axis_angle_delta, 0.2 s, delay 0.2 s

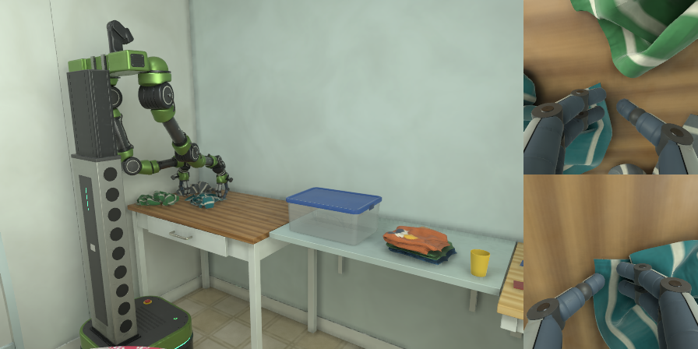R 661 13 797, -6 -1 -100, -99 -12 7, 13, tips 0 -15 145, 12 15 147, -12 15 147. L 508 196 820, -1 -5 -100, 16 99 -5, 12, tips 0 15 145, 12 -14 147, -12 -14 147. Base. Camera -900 -1712 1400, 73 65 -20, 66 -75 -2

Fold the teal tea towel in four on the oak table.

right position: -0.6 -0.1 -0.1; rotation: 0.14 -0.99 0.00 0.4; gripper: 2.7; thumb: 0.0 -0.9 0.1; index: 0.0 0.6 0.0; middle: 0.0 0.5 0.0
left position: 0.0 0.0 0.0; gripper: 1.0; thumb: 0.0 -0.1 0.0; index: 0.0 0.0 0.0; middle: 0.0 0.1 0.0
base: 0.0 0.0 0.0
